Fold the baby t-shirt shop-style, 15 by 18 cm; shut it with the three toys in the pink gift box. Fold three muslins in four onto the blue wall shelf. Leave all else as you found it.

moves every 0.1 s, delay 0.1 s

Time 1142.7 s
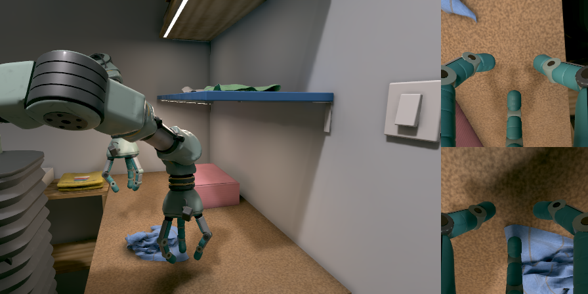C510 R478590397503599487404507528047t500468647i527516646m473516646e445500349 L427569453510599488416502445048t500532646i528484647m472484647e387475511

R488494513505509501500
R486495515506511501500
R485496516506512501500
R486497515505511501500
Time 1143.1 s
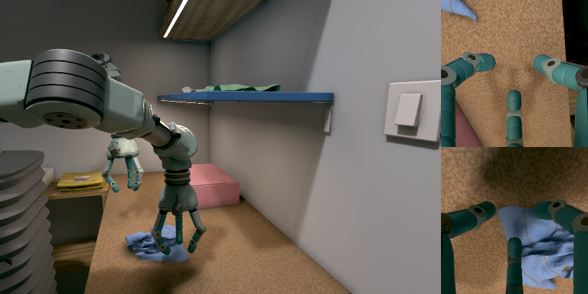C510 R474588402501600493408504539047t500468647i527516646m472516646e445500348 L428569453510599488416502445048t500532646i528484647m472484647e387475511

R489498511504508501500
R493499506503505501500
hold
hold
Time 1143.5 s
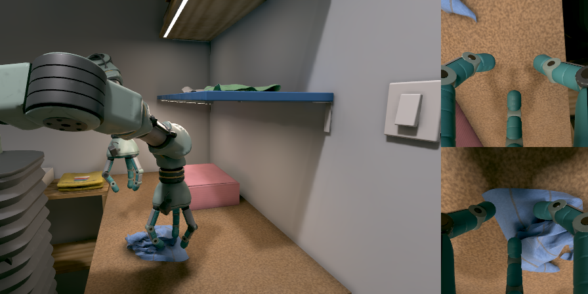C510 R470588407500600499414500550047t500468647i527516646m472516646e445501347 L428569454510599488416502445048t500532646i528484647m472484647e387475511

hold
R500503500503502505500
R501507500506504509500
R503511499508506512500
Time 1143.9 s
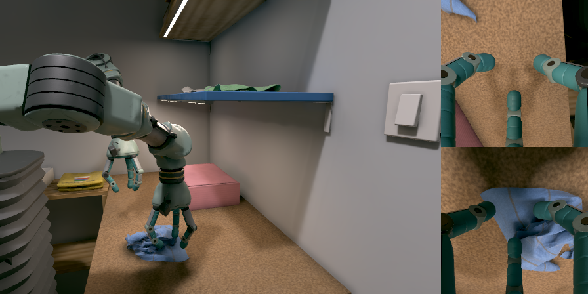C510 R470588407496600502415496552047t500468647i527516646m472516646e445503346 L427569454510599488416502445048t500532646i528484647m472484647e387475511

R503511499508506512500
R501506500505504509500
R499502500502502504500
hold
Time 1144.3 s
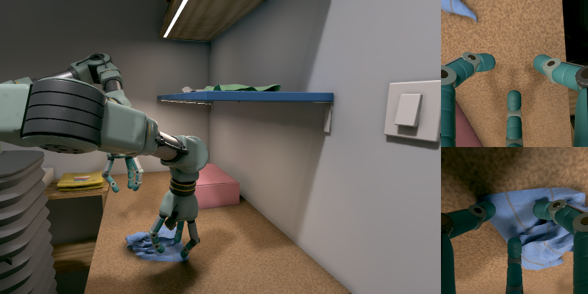C510 R471592407483598510420480556047t500468647i527516646m472516646e445509345 L428569453510599488416502445048t500532646i528484647m472484647e387475511

hold
R499498500
hold
R499500500
R499501500
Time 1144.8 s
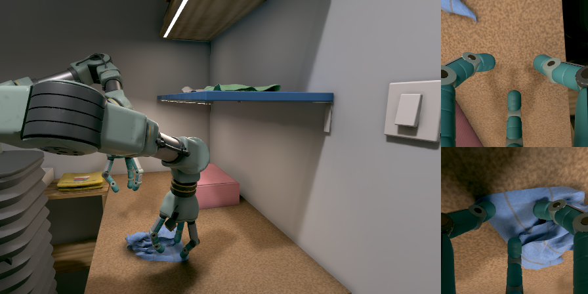C510 R471592407482598511420479556047t500468647i527516646m472516646e445509345 L428569453510599488416502445048t500532646i528484647m472484647e387475511

R499502500
R499502500
R499502500
R499502500
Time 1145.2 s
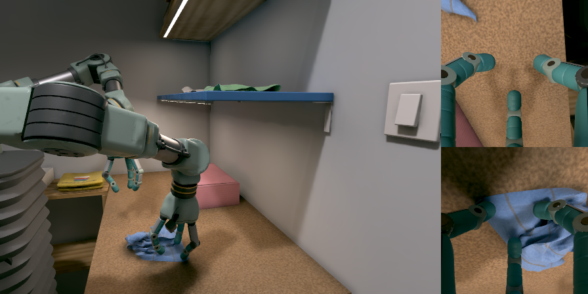C510 R471593407482598511420479556047t500468647i527516646m472516646e445510345 L428569453510599488416502445048t500532646i528484647m472484647e387475511

R498498500
R498498500
hold
hold
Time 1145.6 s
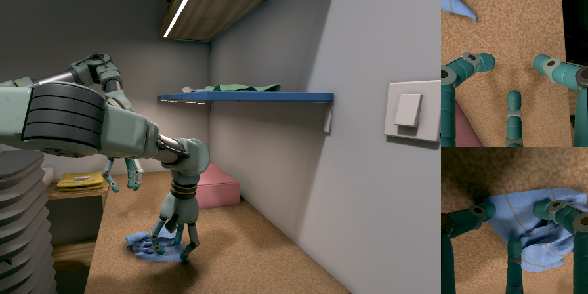C510 R471593407483598511420480556047t500468647i527516646m472516646e445510345 L428569453510599488416502445048t500532646i528484647m472484647e387475511

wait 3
R498500500
R498502500
R498503500
hold
hold
R498503499
R499504497t500498501
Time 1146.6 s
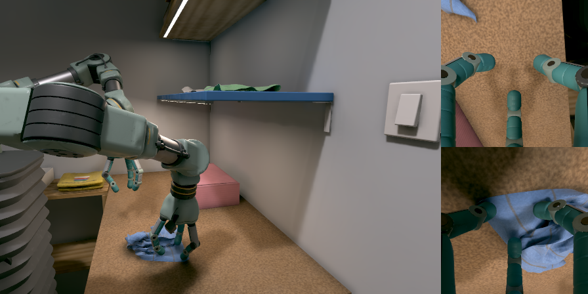C510 R471594407483598511420480557047t500469646i527516646m472516646e445510345 L427569453510599488416502445048t500532646i528484647m472484647e387475511

R500504493
R501503490
R501503487t500495502
R502503487t500493502
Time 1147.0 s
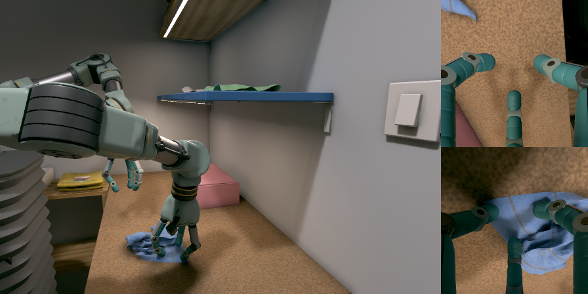C510 R472594405483598511420480556044t500473645i527516646m472516646e445510344 L427569454510599488416502445048t500532646i528484647m472484647e387475511

R503502487t500492502
R503502487t500490503
R503502488t500489503
R502503491t500489503
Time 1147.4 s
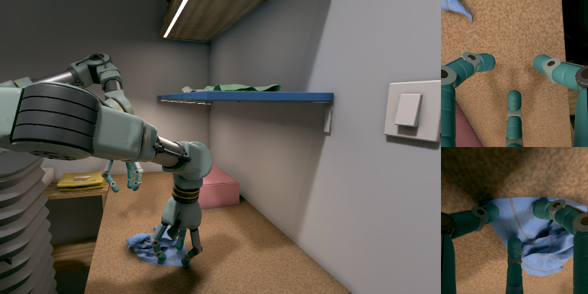C510 R473594401483598511420480556045t500472645i527516646m472516646e444510342 L427569454510599488416502445048t500532646i528484647m472484647e387475511

R501503494t500488503
Rt500488503
Rt500487503
Rt500487503
Rt500486503
R499504498499500499500
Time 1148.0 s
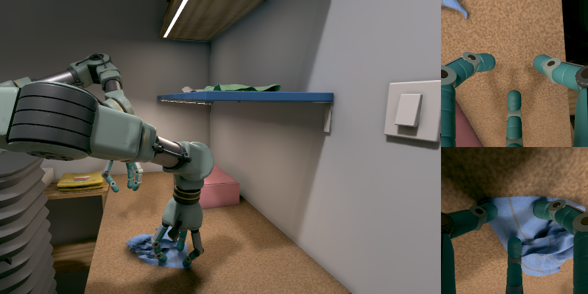C510 R474594400483598511420480556046t500471646i527516646m472516646e444510341 L427569454510599488416502445048t500532646i528484647m472484647e387475511

R498504499498501497500t500486503
R498505500497502495500
R498505500496502494500t500486503
R498505500496502494500t500486503
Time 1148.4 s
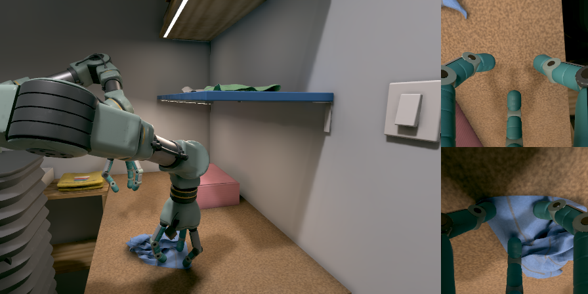C510 R474594400488599508420485558047t500469646i527516646m472516646e444509341 L427569454510599488416502445048t500532646i528484647m472484647e387475511

R498505500496502494500
R498505500496502495500t500487503
R498505500496502495500t500493502i499500500m501500500
R499505500497501496500t500503500i495497499m505497499
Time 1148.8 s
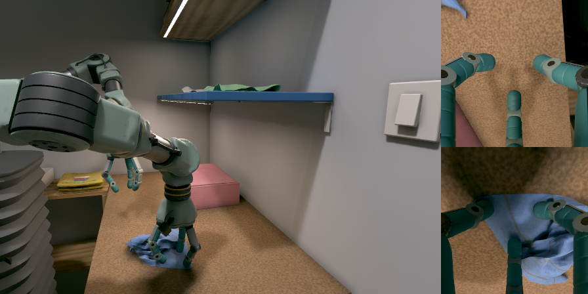C510 R473595401496600503421495561049t500466647i527516646m472516646e444507342 L427569454510599488416502445048t500532646i528484647m472484647e387475511

Rt500507498i492495497m508495497
Ri493496498m507496498
R498503500500500500500t500504499i497498499m503498499
Rt500502500i501501501m499500501
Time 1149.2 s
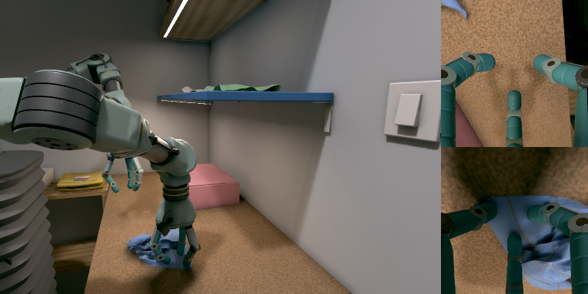C510 R474595400500600501421499562035t500471645i520512644m479512644e445506343 L428569453510599488416502445048t500532646i528484647m472484647e387475511

Rt500501501m498501501
Rt500500501i503502501m497502501
Rm497502501
Ri502501501
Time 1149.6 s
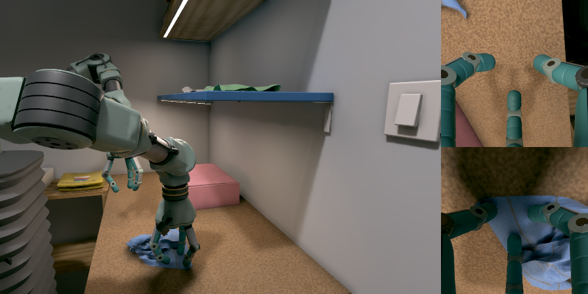C510 R474595400500600500421500562038t500470646i522513645m477513645e445506343 L427569453510599488416502445048t500532646i528484647m472484647e387475511

Ri502501501
R497503501t500500501
R497504501
Rm499501501
hold
R497503500i502502501m499501501
Rt500502501
Rt500503499i497499499m503498499
R497504501t500506498i493496498m508495497
R497504501t500507498i491495497m509495497
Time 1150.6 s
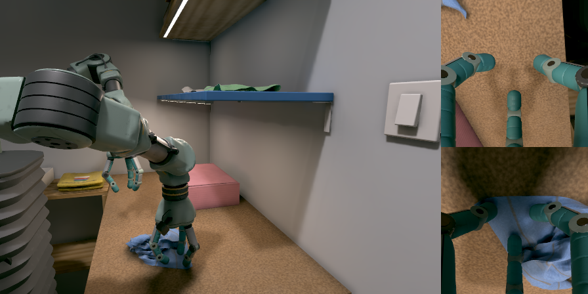C510 R474595400501600500421500562038t500471646i522513645m477513646e445506343 L428569453510599488416502445048t500532646i528484647m472484647e387475511

Rt500508498i492495497m508495497
Rt500510497i490494496m510494496
Rt500510497i491495496m509495496
R497502500i494496498m506496498
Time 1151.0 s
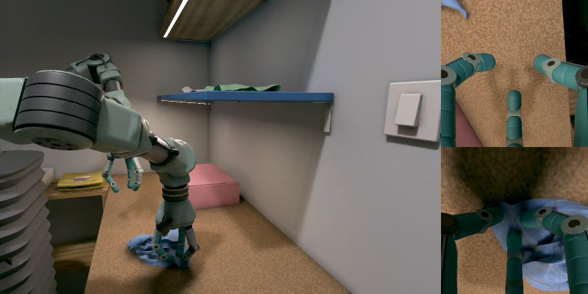C510 R474596401500600500421500561015t500480643i512507642m488507642e445507343 L428569453510599488416502445048t500532646i528484647m472484647e387475511

R498502500t500502501i499499501m501500501
R498502500t500498502i503502503m497502503
Rt500497503i504503503m496503503
R498503500t500496503i504503503m495503503
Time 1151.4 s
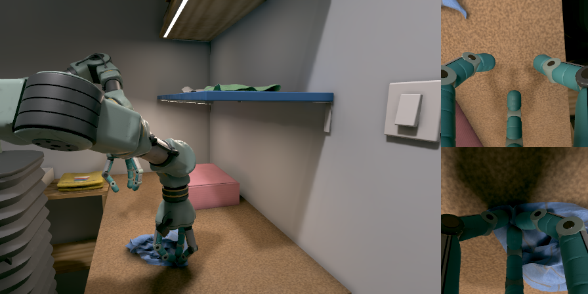C510 R474596401500600501421500561009t500484643i510506642m491505642e445507343 L427569453510599488416502445048t500532646i528484647m472484647e387475511

R498504500i504502502m496503503
Rt500495503i504502502m496502502
R498504500i506503503m495503503
Rt500495503i507504503m493504503
R498503500t500496503i506503503m495503503
Rt500497502i501500501m500500501
Rt500500501i496497499m505497499
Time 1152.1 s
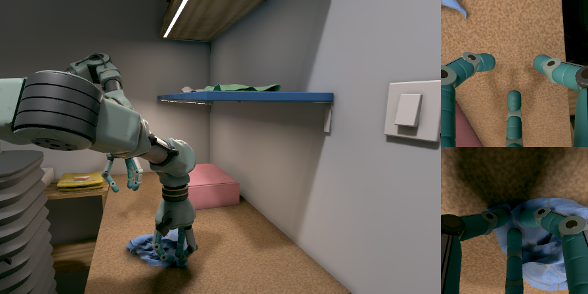C510 R474596401500600501421500562016t500483644i513508644m486508644e445507343 L427569453510599488416502445048t500532646i528484647m472484647e387475511

Rt500503499i493496497m507496497
Rt500504498i491495496m508495496
Rt500506498i491495495m509495495
Rt500507498i491495495m509495495
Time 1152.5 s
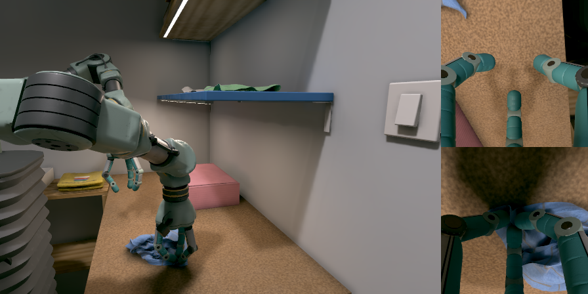C510 R474596400500600501421500562006t500486643i508504642m492504642e445507343 L428569453510599488416502445048t500532646i528484647m472484647e387475511

Rt500510496i487493492m514493492
Rt500512494i483491489m517491489
R497503500t500513493i481490487m519491487
Rt500514493m520491486
R497503500i480490486m520491485
hold
R497504500t500514493m521490485
R498504500
